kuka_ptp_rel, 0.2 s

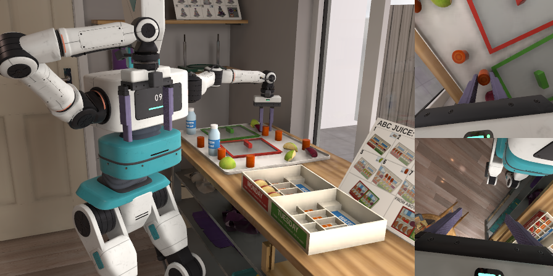R joints 146 48 -108 116 -46 98 -115, 316 -197 1098, 0 0 -100, 0 100 0, 128. L joints 88 118 -94 55 -86 86 -111, 40 801 845, -1 0 -100, -74 -67 1, 34. Torso joints 298. Base. Camera 1111 -876 1394, -63 72 -29, 75 66 0

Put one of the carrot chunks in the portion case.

R: PTP_REL {A1 0.08, A2 -0.05, A3 0.06, A4 -0.18, A5 0.10, A6 0.15, A7 -0.06}
L: PTP_REL {A1 -3.07, A2 0.65, A3 6.22, A4 1.25, A5 -0.84, A6 3.66, A7 0.81}
L: GRIP(31.0)
SET_torso({t1 -1.2})
